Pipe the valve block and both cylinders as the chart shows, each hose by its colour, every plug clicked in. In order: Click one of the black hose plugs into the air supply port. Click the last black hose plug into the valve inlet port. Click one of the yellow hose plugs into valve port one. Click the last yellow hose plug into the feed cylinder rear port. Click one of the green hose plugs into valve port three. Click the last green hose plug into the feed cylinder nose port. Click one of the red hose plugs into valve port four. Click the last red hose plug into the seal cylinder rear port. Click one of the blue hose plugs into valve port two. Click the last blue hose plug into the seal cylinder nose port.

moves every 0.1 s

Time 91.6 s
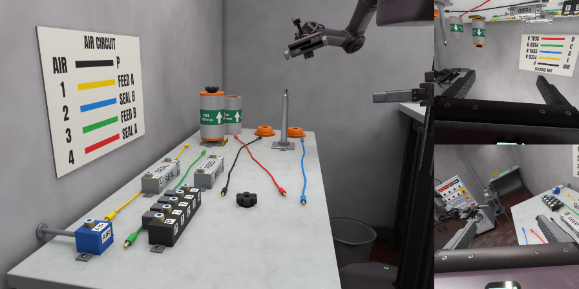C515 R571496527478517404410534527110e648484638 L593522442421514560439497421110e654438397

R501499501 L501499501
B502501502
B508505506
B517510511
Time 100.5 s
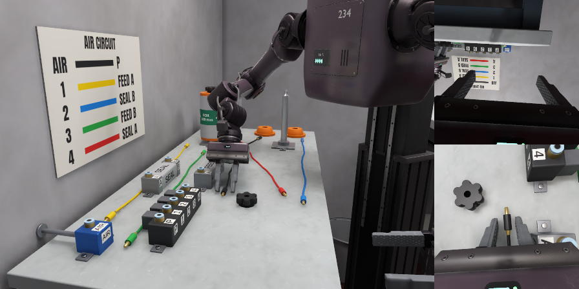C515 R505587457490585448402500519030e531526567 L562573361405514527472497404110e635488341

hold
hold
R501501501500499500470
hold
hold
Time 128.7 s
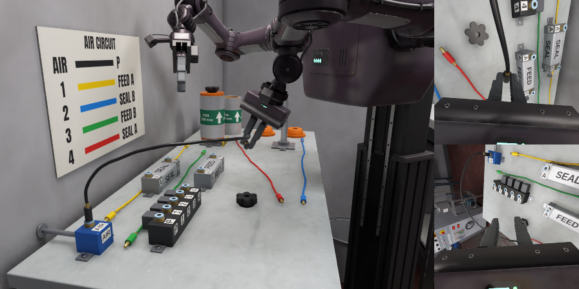C515 R478518468503577436487564576027e513491570 L519555457458590513420456541013e537477379

R505482514504487513500e502486503 L485486451485501509500e513438499
R503484514504487513500e503487503 L481488451484501508500e516442502
R501487514503488512500e505489504 L476490451484501508500e516457502
R500491515503488512500e507490506 L473492452484501507500e512476497
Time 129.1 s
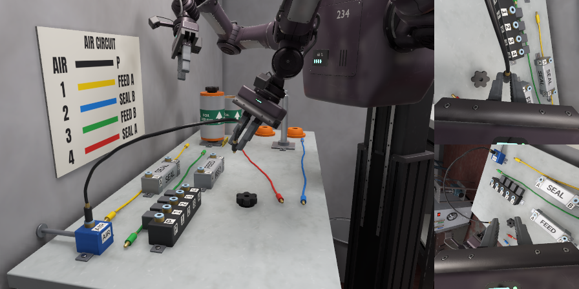C515 R479511475500580440461555574027e515485572 L509551436447584493426458553013e543453380

R498496515503488513500e509492507 L470496454484502506500e507491494
R496501515503488513500 L468500456484502505500e503498495
R494507516502488513500 L466503458484502504500e500501499
R492513517502488513500 L465506461484503503500e497504503
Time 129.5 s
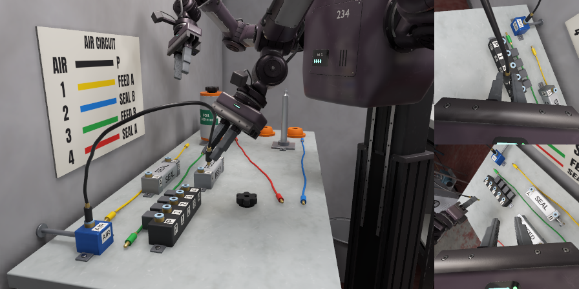C515 R476513482494582443438542566027e520483576 L495551417441577475430468564013e545451378

R490519517502489514500 L465509465484504502500e493509505
R489524515502489514500 L466512468483504501500e489516506
R487528514502489514500 L469515472483504499500
R485531513501490515500 L472517477484505498500
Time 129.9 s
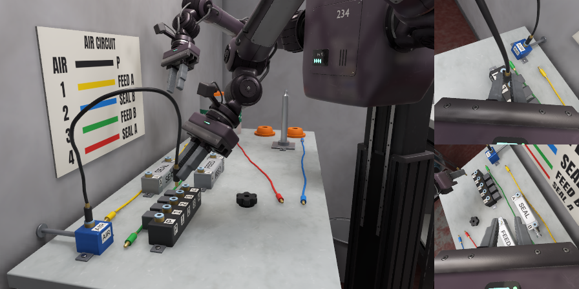C515 R470525488487581443421526555027e529481581 L479557403440569460435486574013e541456381

R486531511500491514500 L477517484487505498500
R489527508500493513500 L485517489489505498500
R492520506501495510500 L491513493492504499500
R496512503501497507500 L496509496496502499500
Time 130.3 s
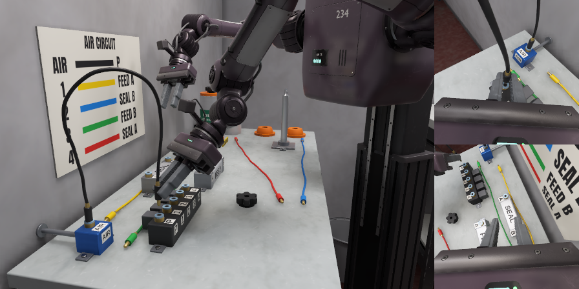C515 R465536492479579442412511547027e534479583 L472564399439564454440499580013e537462387

R498505501
hold
L502499500500500500500
hold
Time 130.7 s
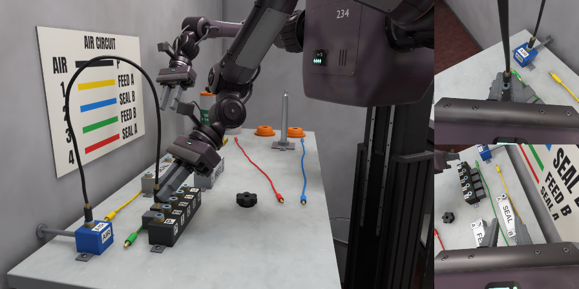C515 R464537492478579442412509547027e535478584 L472565399439564454440500580013e536463387

L501500500
hold
R502498499
hold
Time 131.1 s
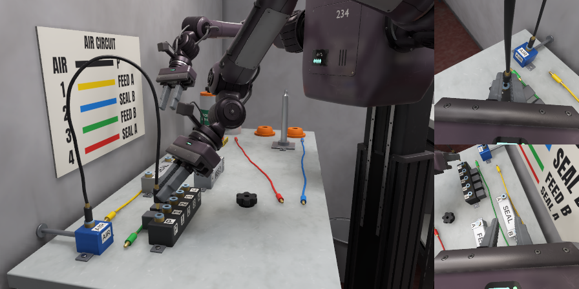C515 R464536492478579442412510547027e535478584 L472565399439564454440500580013e536463387

hold
hold
hold
hold
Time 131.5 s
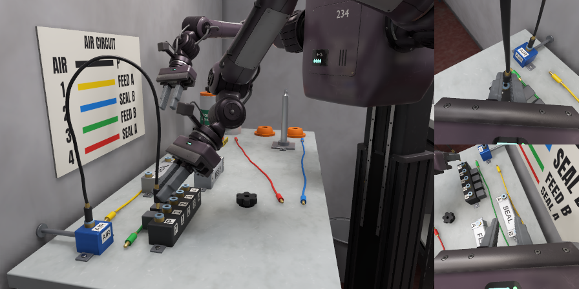C515 R464536492478579442412510547027e535478584 L472565399439564454440500580013e536463387

hold
hold
hold
hold
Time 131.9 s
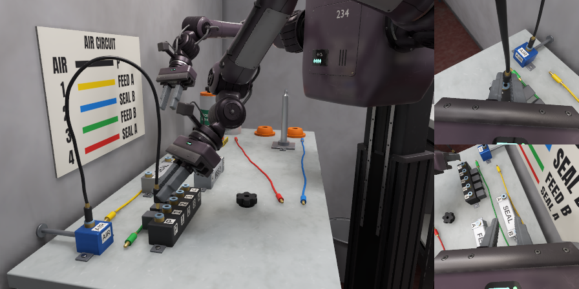C515 R464536492478579442412510547027e535478584 L472565399439564454440500580013e536463387

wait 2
L502503500
L503507501
L502509501
L501509500
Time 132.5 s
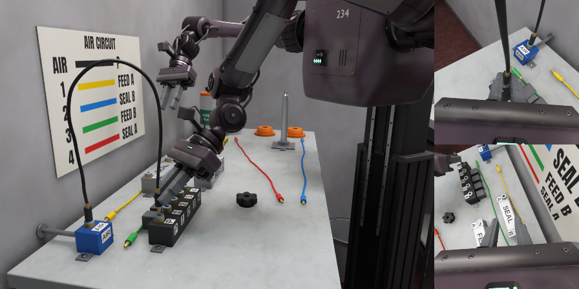C515 R464536492478579442412510547027e535478584 L473568399439564454440500580013e535465388

L502510500
L502509500
L502507500
hold
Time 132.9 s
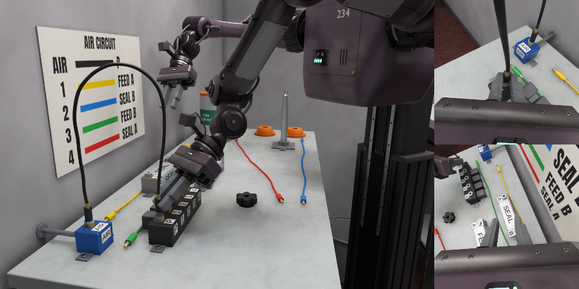C515 R465536492478578442412509547027e535478584 L473570399438563453440500580013e535467389

hold
hold
hold
hold
L501509500
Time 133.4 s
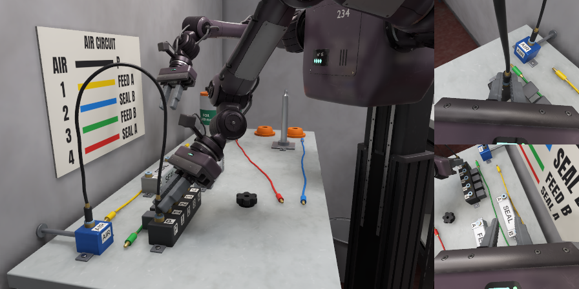C515 R465536492478579442412510547027e535479583 L473571399438563453440500580013e535467389

L501514500
L501517500
L501519499
L501518499
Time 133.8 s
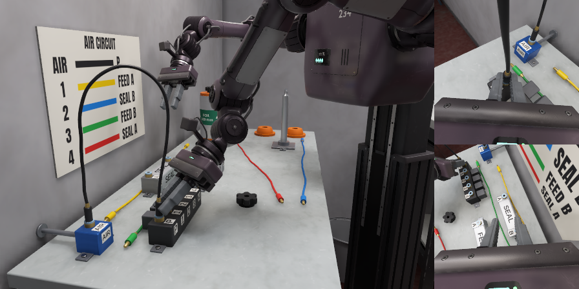C515 R465536492478578442412509547027e534479583 L473572399437562452439500580013e534470390

hold
L502510500
L502505500
L502500500
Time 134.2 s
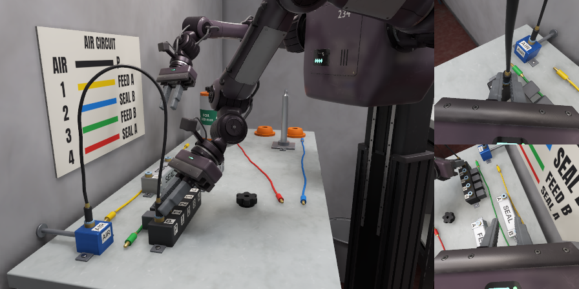C515 R464536492478579442412510547027e534479583 L473572399438563453440500580013e534469390

L502497500
hold
hold
hold
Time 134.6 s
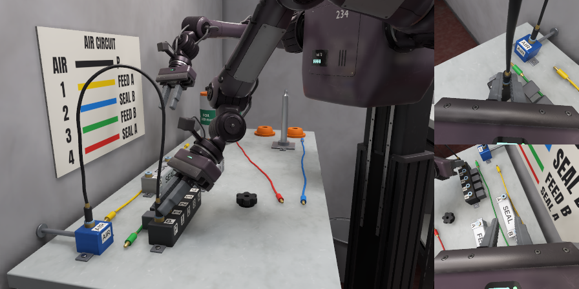C515 R464536492478579442412510547027e535479584 L473572399439564454440500580013e534468389

hold
hold
hold
hold
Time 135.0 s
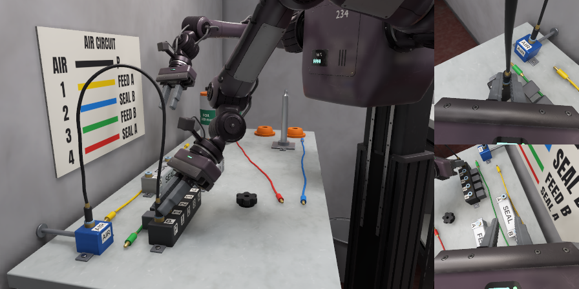C515 R464536492478579442412510547027e535478584 L473572399439564454440500580013e534468389

hold
hold
L502497500
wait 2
L502499500
hold
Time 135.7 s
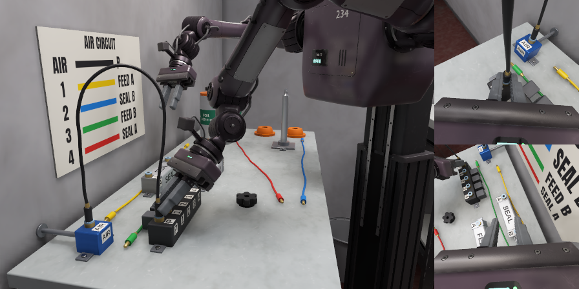C515 R464536492478579442412510547027e535478584 L473572399439564454440500580013e534468389

hold
hold
L501499500
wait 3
R499499495497499501500 L501499499500500500515
R497500488495499503500
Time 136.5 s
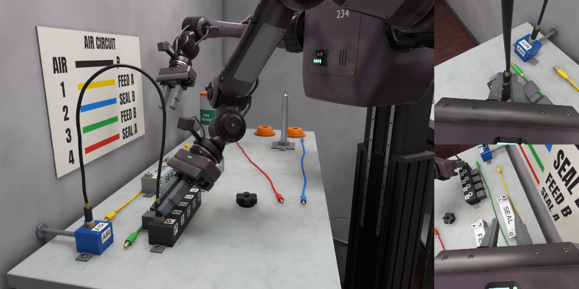C515 R464536491478577441412510546027e535478584 L473572399439565454440500580013e534468389

R494504478493499504500
R490508469492498505500
R487514462492498506500
R486519457493497505500
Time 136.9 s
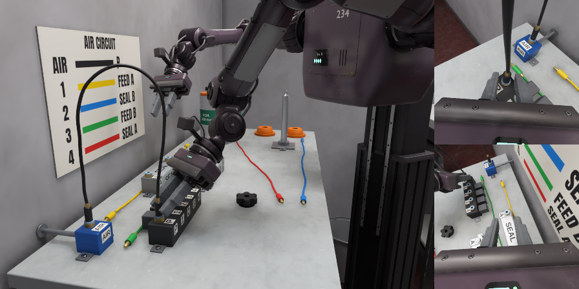C515 R459540479474569432410509543027e529483581 L472572399439564454440500580028e534468389

R485522455494497504500 L502500500
R485524455495498504500 L503499500
R487525455497498504500 L507493502
R487525456498497503500 L512485502501499500500
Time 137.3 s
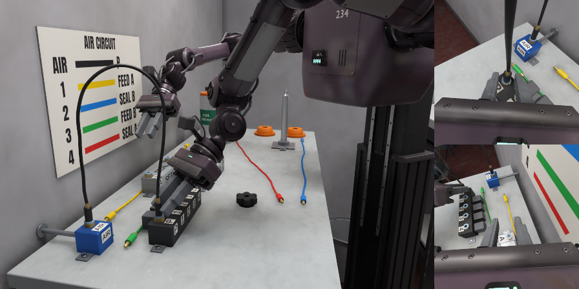C515 R452551459474562426408507538027e515495571 L473571399439565454440500580028e535467389

R487525456499497503500 L519477500503497499500
R487525455500497503500 L524472495506494498500
R488526456502496502500 L527470486509491498500
R488526457504495502500e474516454 L529471478512489498500
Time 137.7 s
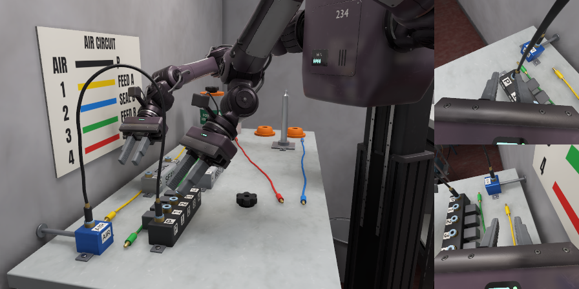C515 R446563440476561425406504533027e503506555 L483560397444570455433495574028e540458381

R490525459506493501500 L530473471513488498500
R492522463508492501500 L532475466513487498500
R495518472510492500500 L533477462514488498500
R497514481511492499500 L533479462514489499500
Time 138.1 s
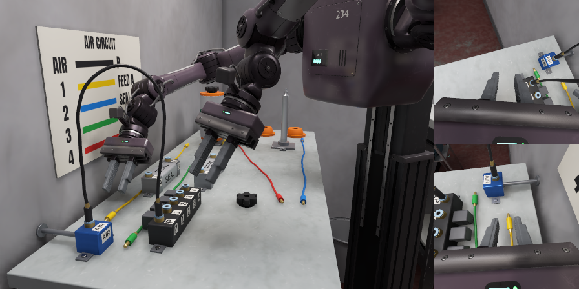C515 R442573424484570430402500522027e494509534 L496549383454580461421483559028e560449360

R499509489509493499500 L534482462513488501500
R501505496506496499500 L533485463513488501500
R501502500503499499500 L531487466515489501500
L528488470515489502500e567531471
